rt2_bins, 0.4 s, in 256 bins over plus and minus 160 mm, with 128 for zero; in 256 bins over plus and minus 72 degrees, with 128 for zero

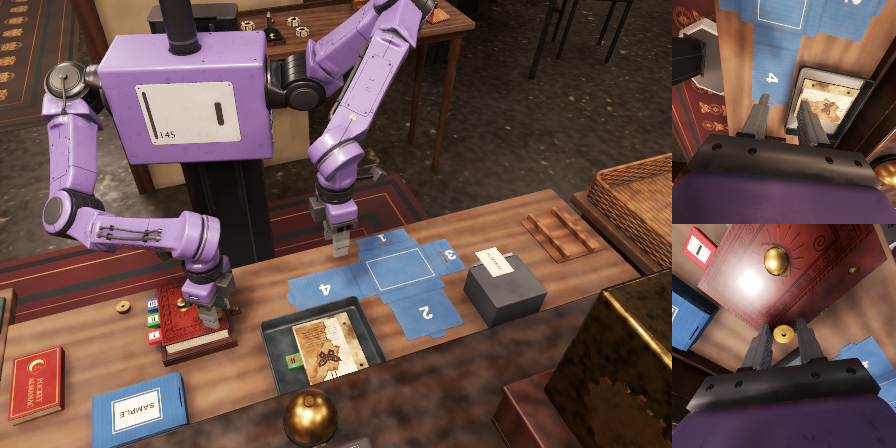R 497 54 73, 0 0 -100, -94 34 0, 36. L 420 293 173, 0 0 -100, 97 26 0, 40. Base. Camera 1093 243 869, -72 5 -69, 7 100 0

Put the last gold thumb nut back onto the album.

0 127 128 138 129 128 130 154 128 128 128 128 128 128 146 128 128 128
